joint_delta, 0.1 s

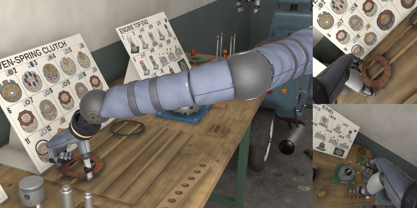R joints 91 50 -56 105 69 -101 48, 552 -247 293, 0 0 -100, 100 -3 0, 54, tips 15 12 125, 24 81 126, 6 82 125, -10 40 66, -22 39 59. L joints 61 93 -80 64 121 -40 -34, 426 728 26, 1 1 -100, -99 -15 -1, 64, tips 15 8 124, 15 -99 126, 6 -44 74, -10 -40 66, -21 -39 60. Torso joints 640. Base. Camera -293 1191 532, 64 -67 -37, -73 -69 0

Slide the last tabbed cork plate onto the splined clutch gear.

Rt500500500i500500500m500500500r500500499l500500500 L499499498499503503498501t500500500i500496499m500500500l500500500 B500500500
